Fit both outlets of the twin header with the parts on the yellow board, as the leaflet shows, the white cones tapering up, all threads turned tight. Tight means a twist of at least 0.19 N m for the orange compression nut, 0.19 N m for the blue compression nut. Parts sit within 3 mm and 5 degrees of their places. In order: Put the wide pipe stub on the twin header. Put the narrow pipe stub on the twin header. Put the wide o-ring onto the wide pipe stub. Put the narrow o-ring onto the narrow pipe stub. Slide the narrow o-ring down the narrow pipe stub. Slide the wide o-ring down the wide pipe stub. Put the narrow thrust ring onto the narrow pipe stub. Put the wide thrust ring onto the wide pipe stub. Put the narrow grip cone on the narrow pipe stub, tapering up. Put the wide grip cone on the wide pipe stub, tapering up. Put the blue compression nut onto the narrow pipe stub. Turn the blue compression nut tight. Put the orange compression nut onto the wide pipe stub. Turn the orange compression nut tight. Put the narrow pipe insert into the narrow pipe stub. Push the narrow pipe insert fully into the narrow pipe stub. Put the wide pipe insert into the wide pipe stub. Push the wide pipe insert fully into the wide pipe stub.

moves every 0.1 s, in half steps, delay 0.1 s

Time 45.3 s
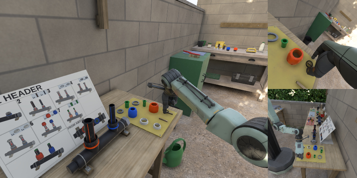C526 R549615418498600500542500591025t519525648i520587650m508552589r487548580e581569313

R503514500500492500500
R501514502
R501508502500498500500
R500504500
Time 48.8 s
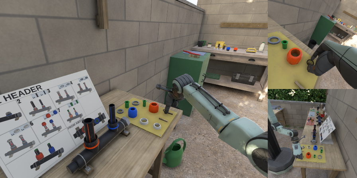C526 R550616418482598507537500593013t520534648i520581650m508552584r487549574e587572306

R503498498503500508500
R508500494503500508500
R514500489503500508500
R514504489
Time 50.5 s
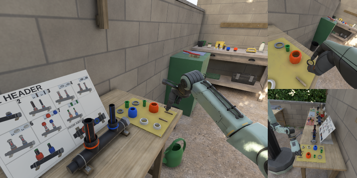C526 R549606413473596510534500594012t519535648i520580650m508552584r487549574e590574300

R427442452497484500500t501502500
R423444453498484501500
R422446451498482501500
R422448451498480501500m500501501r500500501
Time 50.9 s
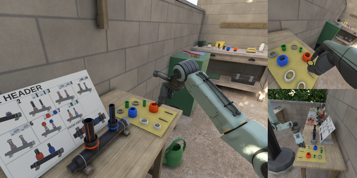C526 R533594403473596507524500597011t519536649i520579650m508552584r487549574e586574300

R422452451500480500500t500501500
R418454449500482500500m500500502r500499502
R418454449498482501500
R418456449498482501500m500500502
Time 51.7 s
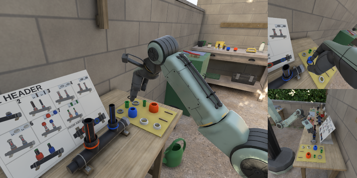C526 R497573380472596500498500600011t520536649i520579650m508552586r487549577e571570303

R444482464500492500500
R462490476i500499500m500500501
R482496489498498501500
R495498496
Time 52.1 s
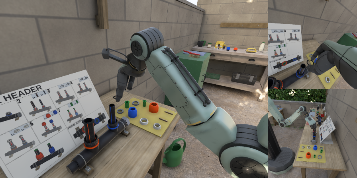C526 R485569372472596498492500600011t520536649i520579650m508552587r487549577e563567303

hold
Rr500500501
R498500501498500501500
R496504501494500499500
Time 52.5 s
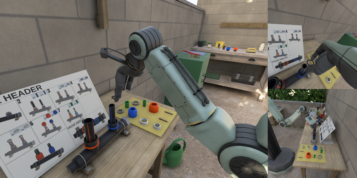C526 R484569371472596498492500600011t520536649i520579650m508552587r487549577e563567303

R491506502489500498500
R488508501484500499500
R490510503479500498500
R489510506479500498500
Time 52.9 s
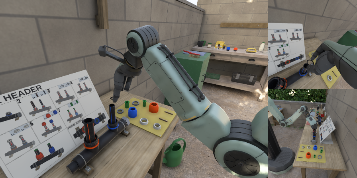C526 R482570371472596490492508599011t520536649i520579650m508552587r487549578e561565305

R491510504479500498500
R492510503479500498500
R495512504482500499500
R497520502487500500500
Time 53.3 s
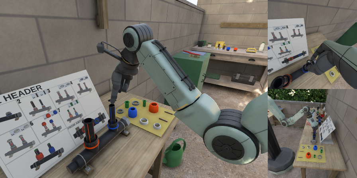C526 R480573371474593475492524597011t520536649i520579650m508552587r487549578e557561311

R500524500492500499500
R501516494
R502506489
hold
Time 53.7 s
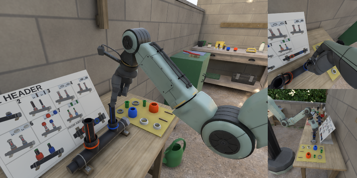C526 R480577371474591468492531595011t520536649i520579650m508552587r487549578e557561313

hold
R500500500
hold
Rt500501500
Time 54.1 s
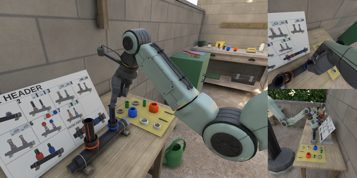C526 R480577369474591468492531595011t519536649i520579650m508552587r487549578e558561312

Ri500499500
Rt500499500i500501500
hold
Rt500499500i500501500
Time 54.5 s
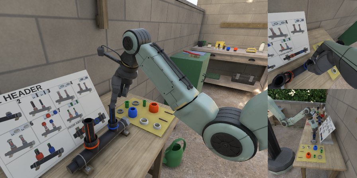C526 R480577369474591468492531595012t519535649i520580650m508552587r487549578e558561312

Rt500499500i500502500
Rt500496500i499504500
Rt500491500i499507500m500500501
Rr500500501
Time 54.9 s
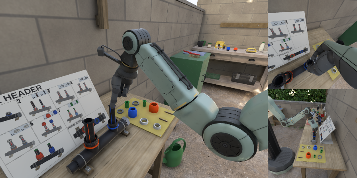C526 R480577369474591468492531595016t519532649i520583650m508552587r487549578e558561312

Rt500495500i500502500m500500502
Rr500500501
Rr500500501
hold
R500496500501500502500m499500500
R500490500506500501500
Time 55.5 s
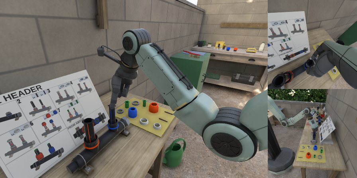C526 R480577369474591468492531595025t519526649i520586650m508552589r487549579e558561312

R500486497516500501500
R499482496524500502500
R500480493528500501500
R501480492530500503500
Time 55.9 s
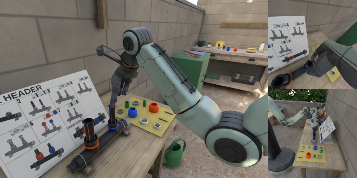C526 R480574370473594478492520598025t519526649i520586650m508552589r487549580e559563309

R501484492525500504500
R500490493518500501500
R500496497510500500500
hold
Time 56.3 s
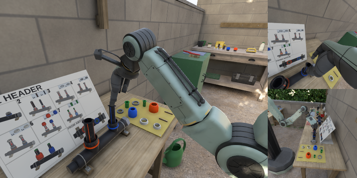C526 R480570369472596496492502600025t519526649i520586650m508552589r487549580e561566302

hold
R498500501500500500500
hold
Rt500496501i499506501
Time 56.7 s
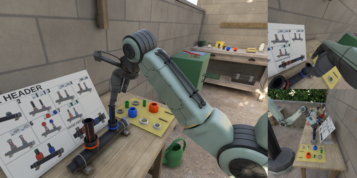C526 R480571369472596497492500600025t519526649i520586650m508552589r487549580e562567302

Rt500485502i499518502
Rt500471500i499529500
Rt500467498i500530498
Rt501475497i501522496
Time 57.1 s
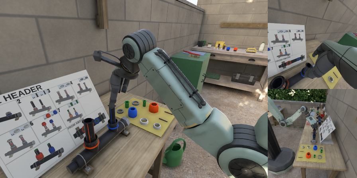C526 R480571369472596497492500600056t519506651i519609652m508552589r487549580e562567302

hold
hold
Ri500501500
hold
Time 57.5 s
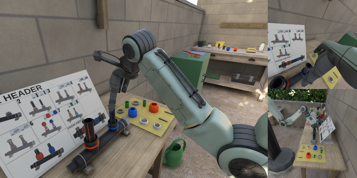C526 R480571369472596497492500600083t520487648i520626648m507552589r487549580e562567302

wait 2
Rt500506501i500498500
Rt500510501i500495501
R498500501t499512501i499492501
R500502503t499511500i499491501
R500504503501500502500t500511500i500490501
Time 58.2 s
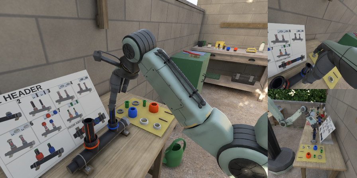C526 R480571369472596497492500600071t520496649i520620649m507552589r487549580e562567302

R500504503t500511500i500490500
R498502501t500510497i500489500
R497502502t500510490i500489496
R497504502498500501500t501511483i500489491
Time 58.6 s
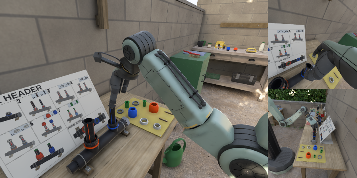C526 R480571369471596498491500600051t520510648i519607650m507552589r487549580e562567302

R500506503t502509484i502490486
R500506503500500503500t502506489i503491484
R500504503t501506495i502491489
R498504501t501508498i502490495
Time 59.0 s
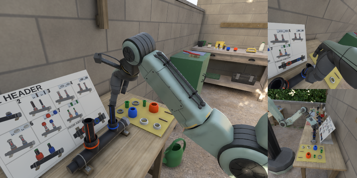C526 R479573370470595497491500600031t522522631i521592636m507552589r487549580e562567302

R498506501501500502500t500510499i501490499
R497506502t500507500i501495500
R500506503500500503500i500495500
R500504503t500499500i500497500
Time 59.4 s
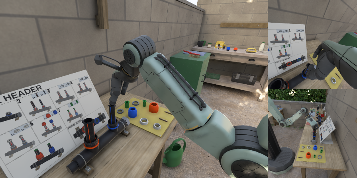C526 R479574370469595498491500600016t522532629i523581630m507552589r487549580e563567302

R500506503t500499500
R498506501t500501500
R498506501500500503500t500500499i500498500
R498506501t501502499i501496499m500500498r500500498
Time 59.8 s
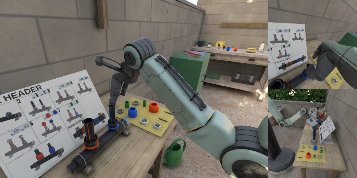C526 R478575371468595497491500600014t522532629i523578631m508552589r487549580e564568301

R500506503t500502500i500499500m500500501r500499500
R500504503t500502500i500499499m501500500r500500499
R501504502t500501501i500502501m500500502r500500501
R500504500i500501500
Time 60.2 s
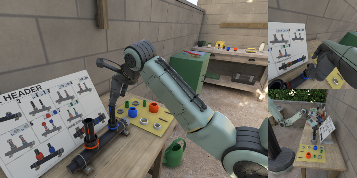C526 R478576371467594497491500600011t522534628i524576630m508552589r487548579e564568301

R498504501
R498502501500500503500
R501502502
R501504502
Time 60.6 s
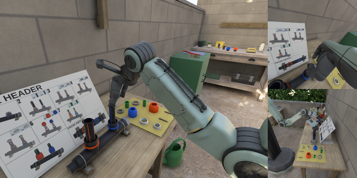C526 R478577372466594497491500600011t522535629i524577630m508552590r487548579e565568301

hold
R499506498
R499508498
R500510500
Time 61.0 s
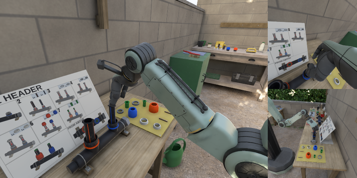C526 R478578372466594497491500600011t522535629i524577630m508552590r487548579e565568301

R500510500
R500510500
R500508500
R502510499
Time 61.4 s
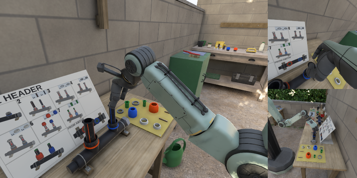C526 R478580372466594497491500600011t523535629i524577630m508552590r487548579e566569300

R502512499
hold
Rt498499501
Rt498498501
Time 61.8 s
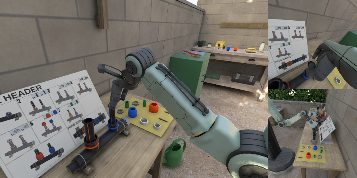C526 R478580371465594497491500600010t523536628i524577630m508552590r487548579e566569300

hold
Rt498498501
R499500498t498498502
R499492498
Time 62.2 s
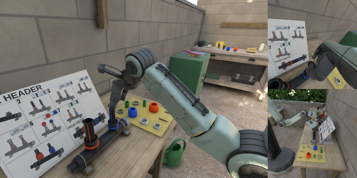C526 R478580371465594497491500600011t523535628i524577630m508552590r487548579e566569300

R499490496
R501490492
R503494490t501501499
R501498492
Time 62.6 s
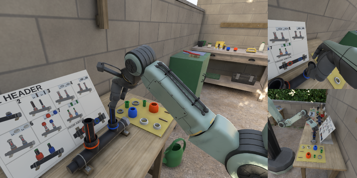C526 R478579370466594497491500600012t521534630i524577630m508552590r487548579e566569300

R500504493
R499506496
R499508498
R500510500
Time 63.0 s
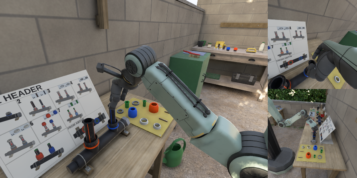C526 R478579369466594497491500600011t522535629i524577630m508552590r487548579e567569299

R500510500
R500514500
R500518500
R500522500
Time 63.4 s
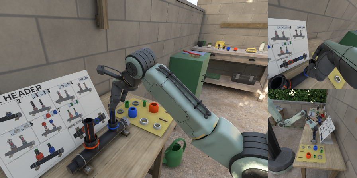C526 R478581369466594497491500600010t523536627i524577630m508552590r487548579e567570299

R501528502t499499502
R500532500i499501501
R500532500i499501502
Rt498499503i499502503
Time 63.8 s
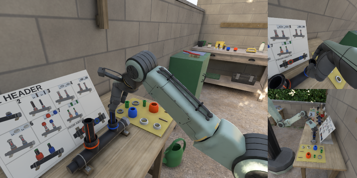C526 R478582369465594498491499600010t523535627i524577629m508552590r487548579e568570298

Rt499501501i500500501m500500499
Rt499503500i500499501m500500497r500500498
Rm500499496r500500496
R500528500498502501500i500498501m500500496
